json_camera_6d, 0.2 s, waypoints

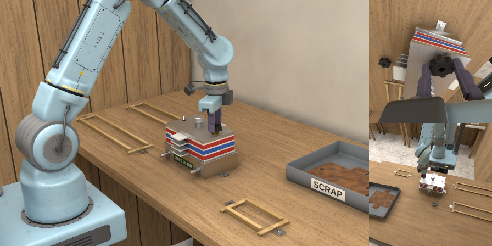R 91 0 1414, 5 94 34, -42 33 -84, 35. Base. Camera 634, -5 -94 -35
{"arm": {"position": [0.091, 0.000, 1.414], "rotation": [0.905, 0.101, -0.413, -0.422, 0.333, -0.844], "gripper": 0.035}, "base": [0.000, 0.000, 0.000]}

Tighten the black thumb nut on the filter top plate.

{"arm": {"position": [0.097, 0.002, 1.408], "rotation": [0.587, 0.251, -0.769, -0.807, 0.251, -0.534], "gripper": 0.000}, "base": [0.000, 0.000, 0.000]}
